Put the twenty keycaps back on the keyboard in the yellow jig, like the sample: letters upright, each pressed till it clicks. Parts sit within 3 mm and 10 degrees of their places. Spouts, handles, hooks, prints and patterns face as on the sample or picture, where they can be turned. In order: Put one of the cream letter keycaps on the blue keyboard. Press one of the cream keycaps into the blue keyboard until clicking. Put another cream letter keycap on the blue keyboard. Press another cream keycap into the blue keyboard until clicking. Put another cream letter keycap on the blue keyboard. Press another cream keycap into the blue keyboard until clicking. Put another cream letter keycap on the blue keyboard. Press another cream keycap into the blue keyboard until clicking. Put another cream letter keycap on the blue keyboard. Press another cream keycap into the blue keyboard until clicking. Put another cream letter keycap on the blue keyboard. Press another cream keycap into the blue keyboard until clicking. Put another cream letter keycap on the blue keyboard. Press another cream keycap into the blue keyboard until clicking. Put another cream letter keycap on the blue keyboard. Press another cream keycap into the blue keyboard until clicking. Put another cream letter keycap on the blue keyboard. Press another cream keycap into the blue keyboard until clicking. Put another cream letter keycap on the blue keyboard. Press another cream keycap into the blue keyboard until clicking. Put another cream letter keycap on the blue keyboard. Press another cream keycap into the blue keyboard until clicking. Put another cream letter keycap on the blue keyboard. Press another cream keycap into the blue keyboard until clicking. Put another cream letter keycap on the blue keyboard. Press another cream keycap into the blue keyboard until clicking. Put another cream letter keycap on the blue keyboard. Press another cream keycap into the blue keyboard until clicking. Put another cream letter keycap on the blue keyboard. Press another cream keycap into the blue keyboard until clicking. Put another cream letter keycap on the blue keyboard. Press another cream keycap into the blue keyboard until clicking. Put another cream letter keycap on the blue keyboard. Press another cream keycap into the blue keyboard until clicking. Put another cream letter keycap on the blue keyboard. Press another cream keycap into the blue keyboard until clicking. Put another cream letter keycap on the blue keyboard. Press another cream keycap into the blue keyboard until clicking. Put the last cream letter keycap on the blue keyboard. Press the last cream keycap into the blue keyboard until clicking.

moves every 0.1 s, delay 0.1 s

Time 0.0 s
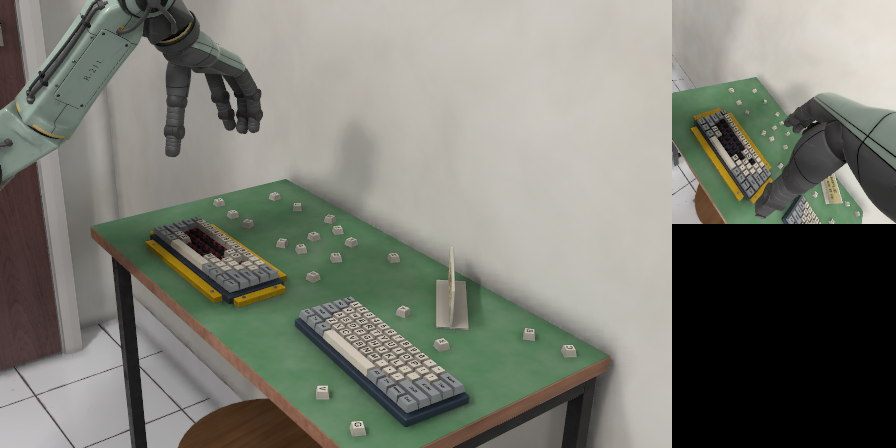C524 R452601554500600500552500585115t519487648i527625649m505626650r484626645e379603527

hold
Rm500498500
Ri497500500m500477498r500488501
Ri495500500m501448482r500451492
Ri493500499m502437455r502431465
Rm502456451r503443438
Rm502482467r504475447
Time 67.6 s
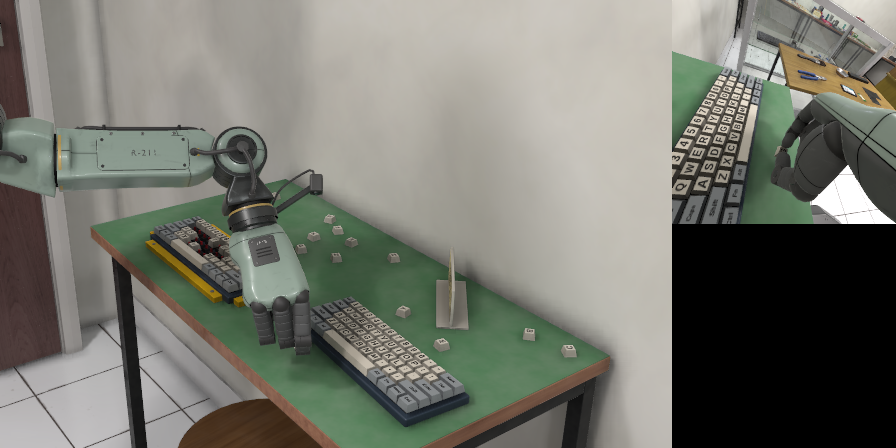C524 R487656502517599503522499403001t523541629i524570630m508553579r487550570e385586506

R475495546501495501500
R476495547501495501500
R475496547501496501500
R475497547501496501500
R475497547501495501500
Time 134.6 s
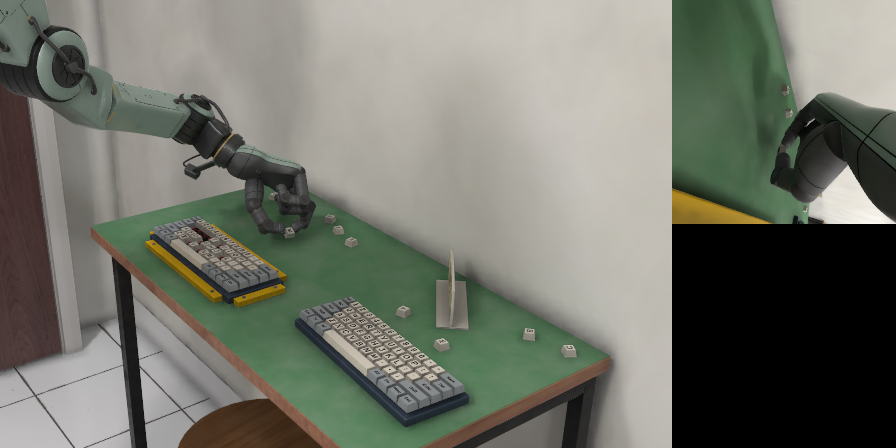C524 R481659595536571440586500551002t523540628i525569631m508553579r487551571e400574546

R496506499493490495500
R498507499496494497500
R500506499t500502499i500497499
R500503500t500501500i500499500
R500501500t500499500i500501500
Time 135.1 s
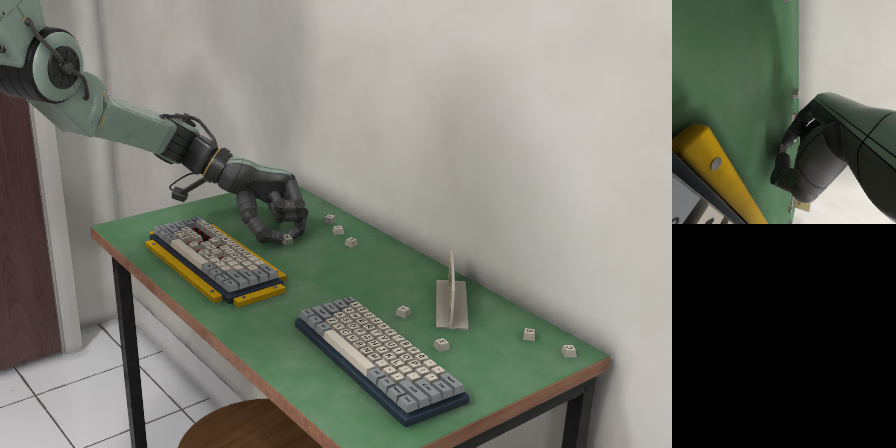C524 R480662595547563439579500561002t523540629i525569631m508553579r487551571e398574546

hold
Rt500499500i500501500
Rt500499500i500501500
Rt500497500i500503500
Rt500495500i499507500m500500503r500499503
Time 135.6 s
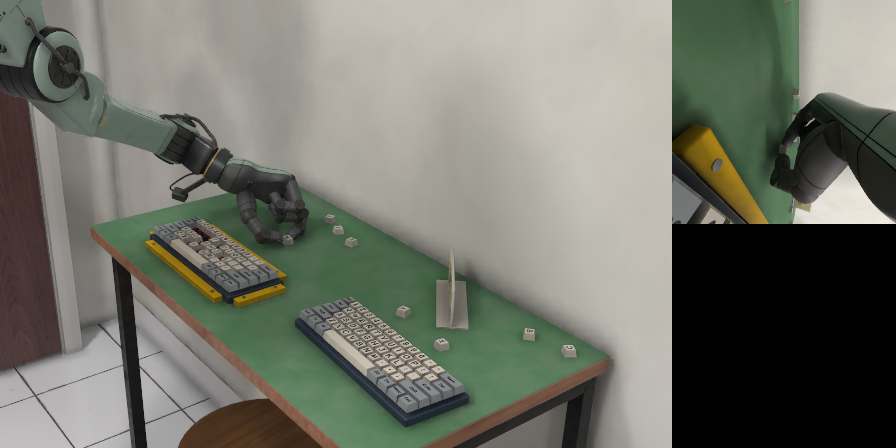C524 R480662595547564439579500561005t522538629i525571631m508553579r487551571e398574546

R500500500t500497500m500499506r500498506
Rt500499500m500500507r500499506
R500499500501500501500m500500506r500499505
R499494502504500503500
R498488503506500505500m500500502r500500502
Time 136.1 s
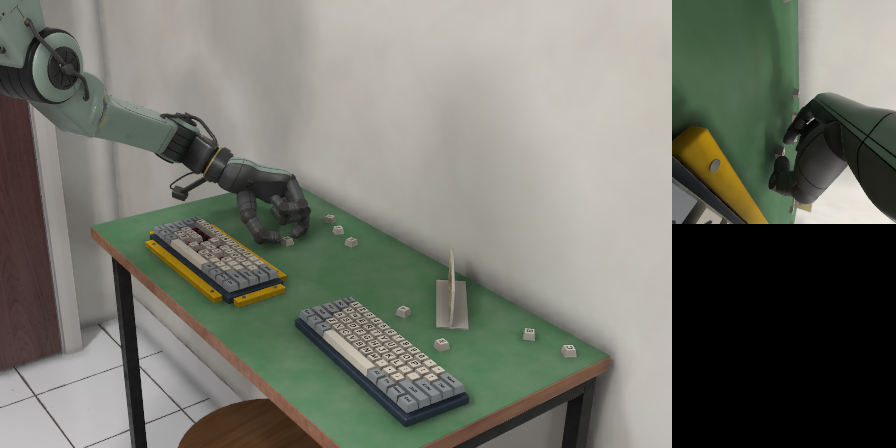C524 R480662595546565440579500561011t522535629i524578631m508552588r487549578e398574546

R497486502509500507500r500500501
R498485502512500509500m500500501
R499489501509500507500
R500496501504500503500
R500500501
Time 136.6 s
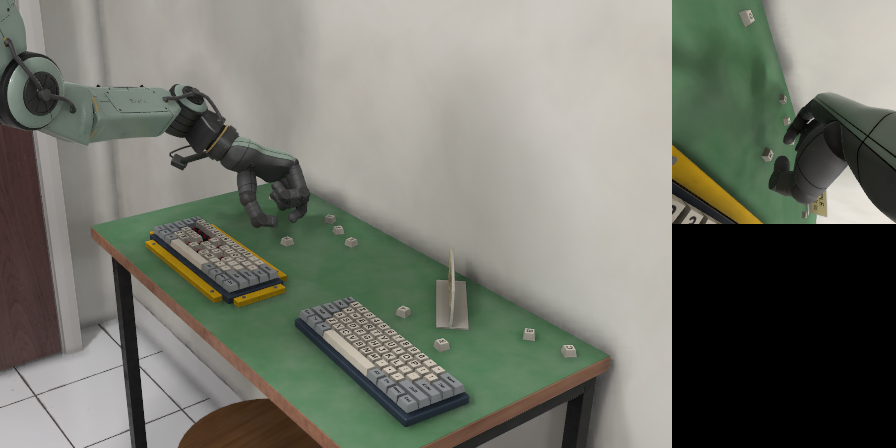C524 R479656597537579451579500561011t522535629i524578631m508552589r487548579e394580534

hold
hold
R500497499502500502500
R501494498506500504500
R502494496509501507500
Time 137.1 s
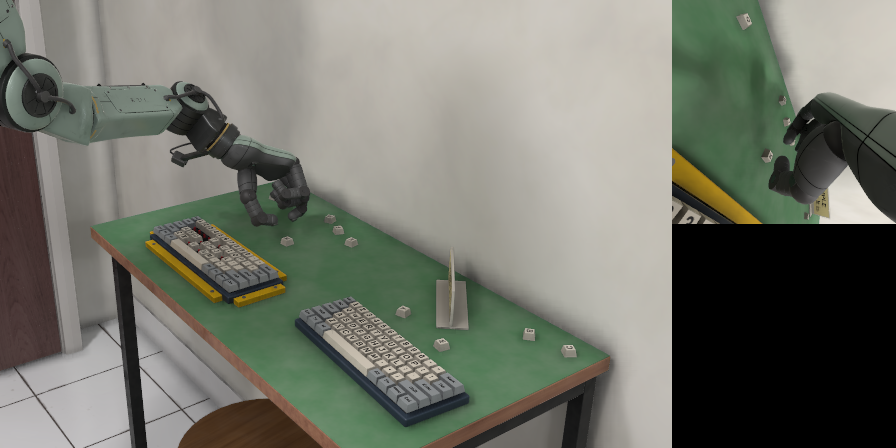C524 R479655597535581453579500561011t522535629i524578631m508552589r487548579e393580533

R502497495512501510500
R503499495514501511500
R503501495514501511500
R503501495514501510500
R503502495514501510500
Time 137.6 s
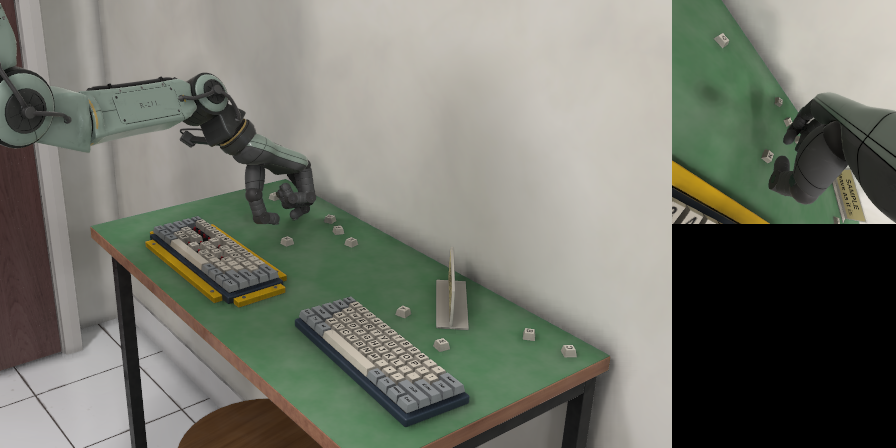C524 R479655595519595474580501560011t522535629i524578631m508552589r487548579e393582525

R503503495515501511500
R503505494515501511500
R503505494514501510500
R503506495514501510500
R503508496513501509500
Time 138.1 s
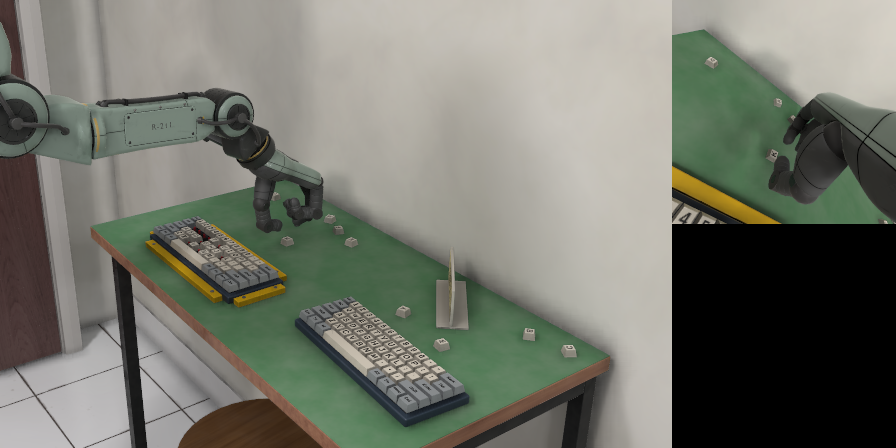C524 R480657594499600501581500558011t522535629i524578631m508552589r487548579e393584519

R503509497510501507500
R501506498506501504500
R500502499
hold
R500500500500500500500
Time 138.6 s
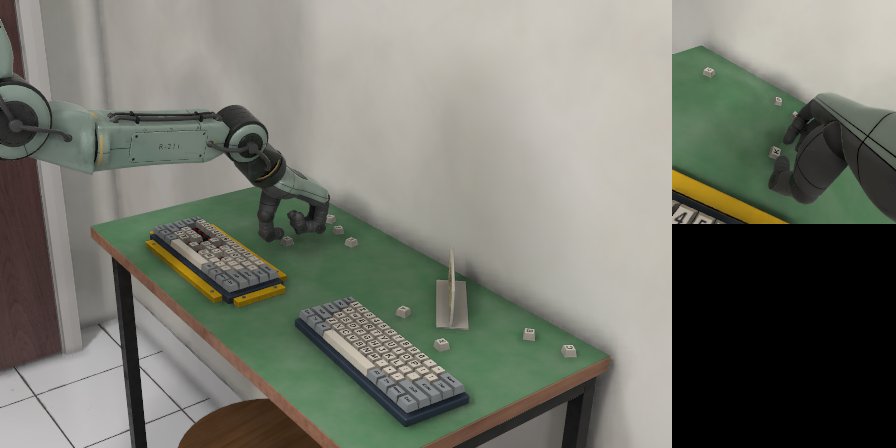C524 R480660593491599514582500557011t522535629i524578631m508552589r487548579e395583517

hold
hold
R500503503
R499506506500499500500i500499499
R499508506t500502500
R499508504t500502499i500497499m500500499r500500499
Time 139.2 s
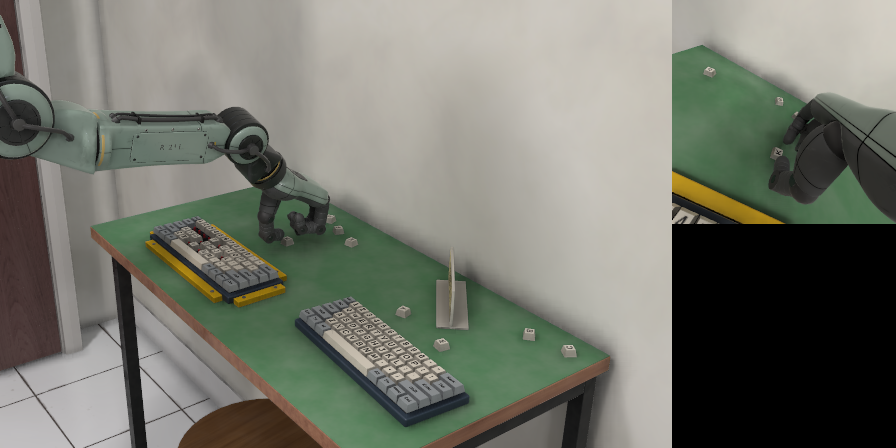C524 R480662594490599514582500558011t522535629i524578631m508552589r487548579e396583518

R499505502t500502500i500498500m499500500r500500501
Rt499500500i500499500
R500500499t500502499i500498499m500500498r500500498
Rt500501500i500498500m500500501r499500500
Rt500503501i500496501r500500501
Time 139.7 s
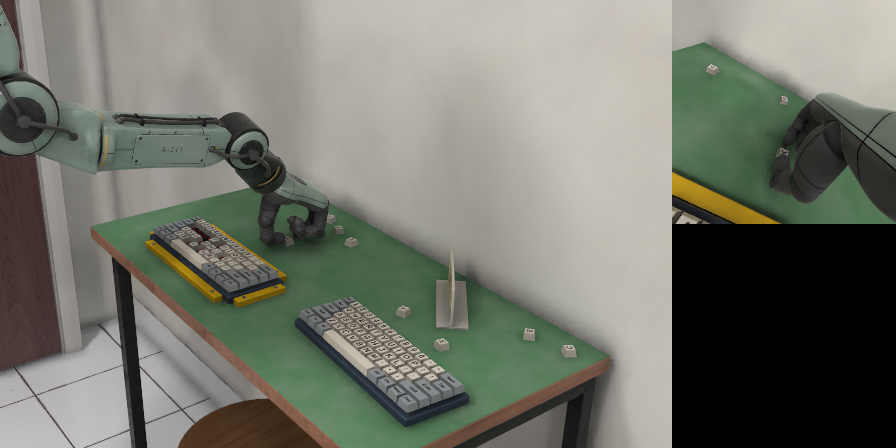C524 R480664595490599514581500558007t522537628i524575630m508552589r487548579e397583519

Rt500503501i500496501r500500501
Rt500503500i500496500
Rt500503500
Rt500503500i500498500
Rt500500499i500498499m500500499
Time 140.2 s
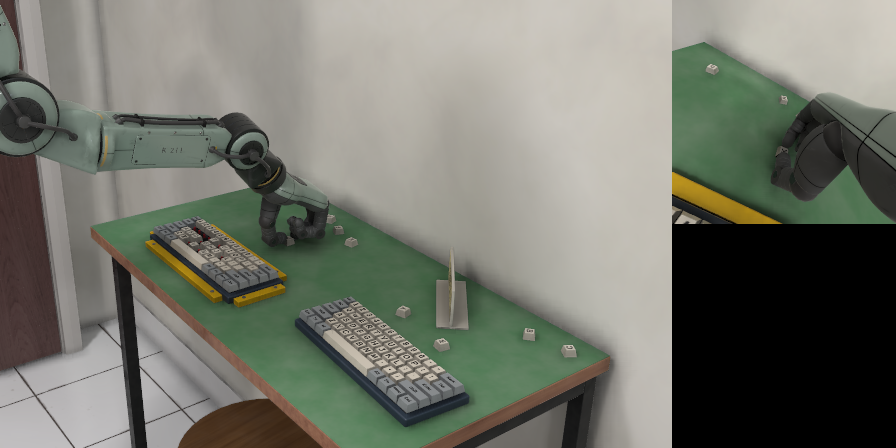C524 R480664595490599514581500558001t522541629i524570631m508552590r486548580e397583519

Rt501501498i501496498m500500497r500500497
R499499499500501500500m500500496r500500496
R497495497500505500500t500503499m500500496
R494491495500510500500t500504499m500500496r500500497
R491490492500514500500i500497499m500500496r500500497
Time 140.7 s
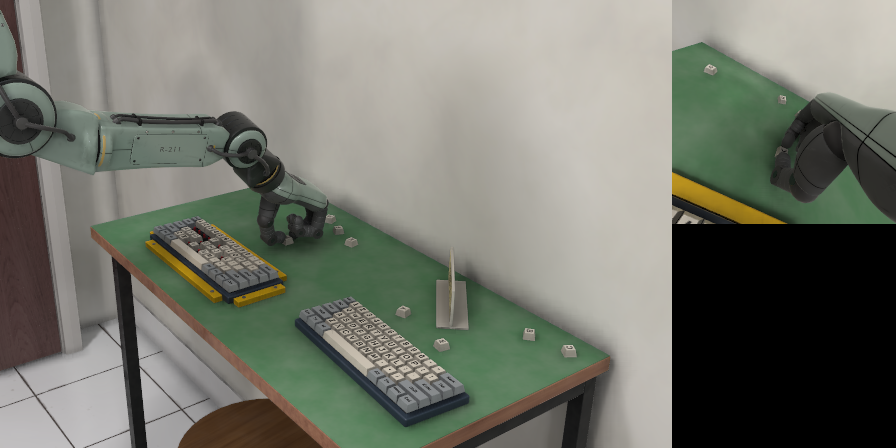C524 R480663595491599514583500555001t523540628i525569630m508552586r486548576e395583518

R490491491500517500500m500500496r500500497
R490493490500518500500r500501497
R490493490500519500500m500501498
R490494490500519500500
R490494490500518500500i501496498m500501499r500501499
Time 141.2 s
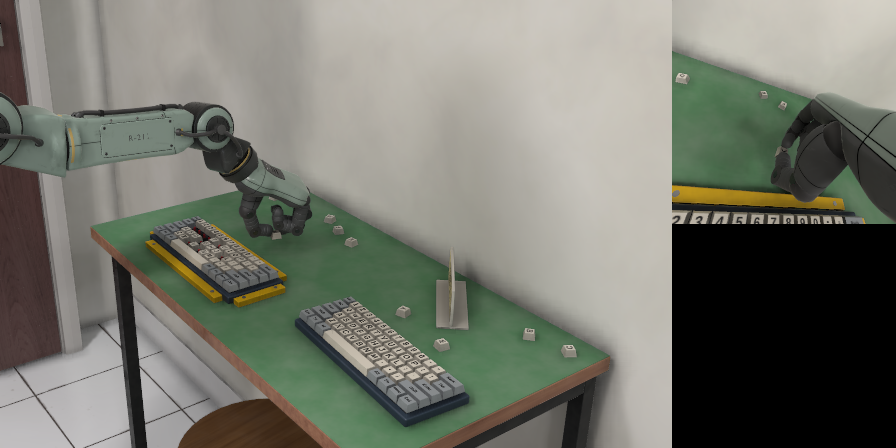C524 R474658590496599517596500527001t522541629i524570631m508552580r486549571e386585512

R490495490499518500500
R490495491499519500500
R490496491500519501500
R490496491500518501500
R490496490499518500500
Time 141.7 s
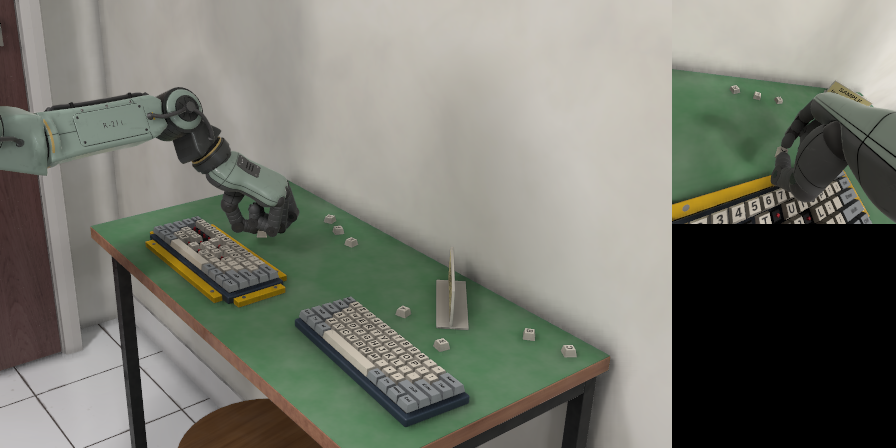C524 R469655584502598517600500491002t522541629i525569631m508553579r486550571e381586510

R490496490499518500500
R490496491500518501500
R490497491500518501500
R490498491499518501500
R490498491499518500500
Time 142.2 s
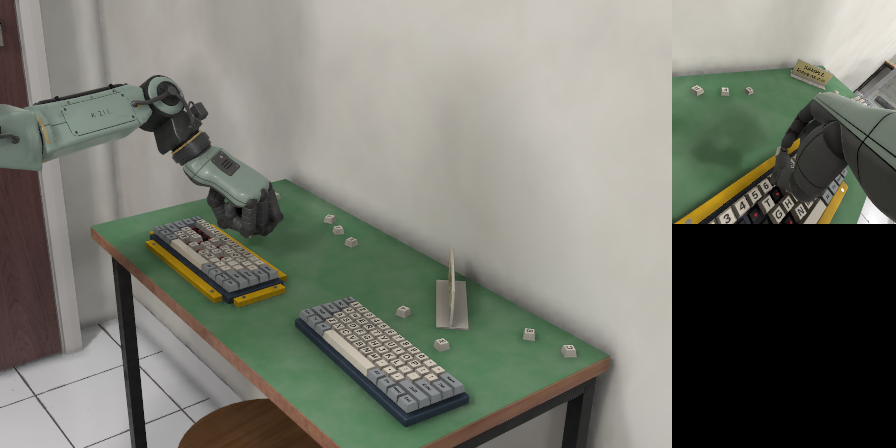C524 R464653579508598516591500458002t522541629i525569631m508553579r486550571e380586510

R490498491500519500500
R489498491500519501500
R489499491499518501500
R490501491499518501500
R490502491500518501500
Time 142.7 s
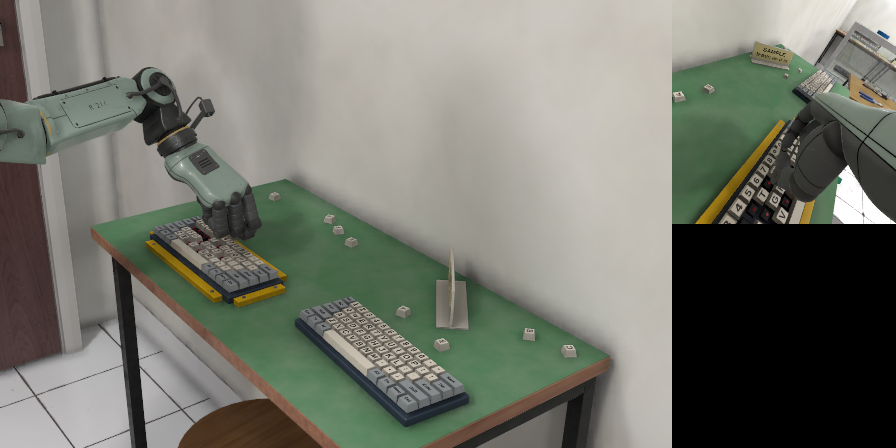C524 R458651574513598512570500429002t522541629i525569631m508553579r486550571e381586513

R491504492500517501500
R493508493499514501500
R495508495499509501500
R498505498500504501500
hold
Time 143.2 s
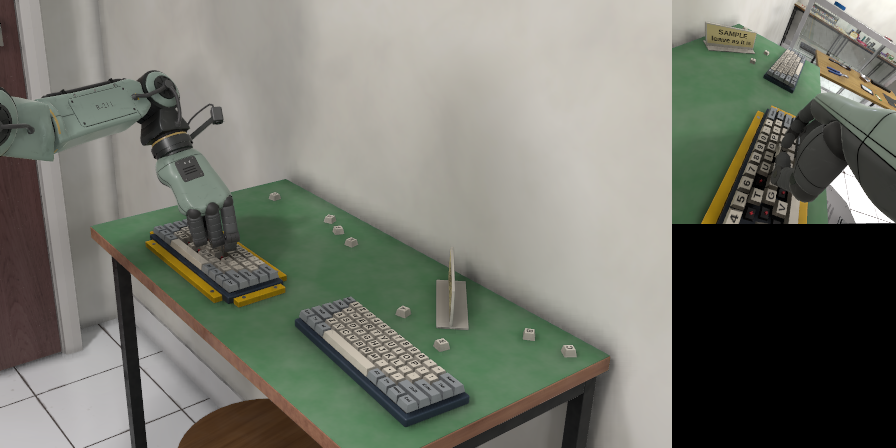C524 R454654569515598508548500412002t522541629i525569631m508553579r486550571e383585517

hold
R499503500
R499506500t501505497i501494497m500500499r500500499
R499506500t501506497m500500498r500501498
R500506500m500500498r500501498
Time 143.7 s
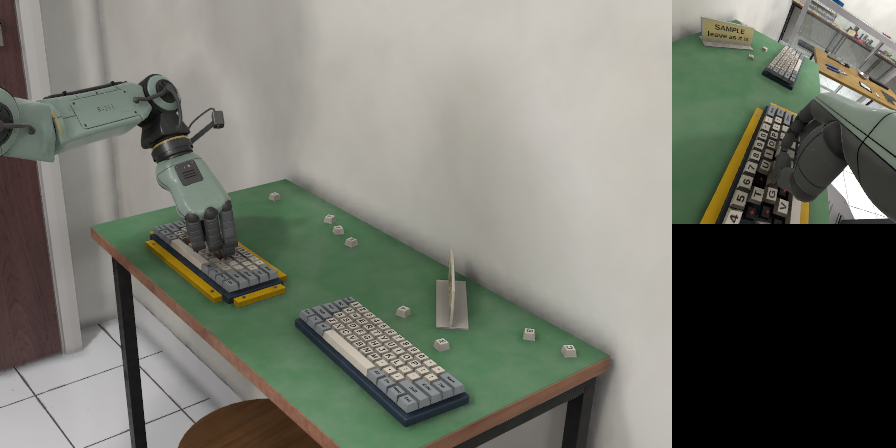C524 R454656569515599508547500412002t522540629i525569631m508553579r486550570e383585517

R500505500t500507497m500500498r500501498
R500503500t500505498i500495498r500500499
R500502500t500502499i500498499m500500501r500500501
Rt501500500i501500500
Rt500499500i500501500
